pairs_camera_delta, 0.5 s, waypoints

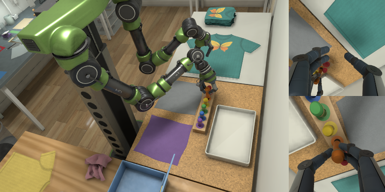R 351 -27 1285, 20 65 73, -73 -40 55, 10, tips 0 -15 145, 12 13 147, -12 12 146. L 344 -233 1356, 20 65 74, 92 -38 8, 34, tips 0 26 145, 12 -25 147, -12 -25 147. Camera 1096, -20 -65 -73

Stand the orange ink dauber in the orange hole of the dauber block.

R: position x=+0 y=+5 z=+4 grip=-10 thumb thumb_x=+0 thumb_y=+9 thumb_z=-3 index index_x=+0 index_y=-9 index_z=-3 middle middle_x=+0 middle_y=-8 middle_z=-3 | L: grip=+1 thumb thumb_x=+0 thumb_y=+1 thumb_z=+0 index index_x=+0 index_y=-1 index_z=+0 middle middle_x=+0 middle_y=+0 middle_z=+0
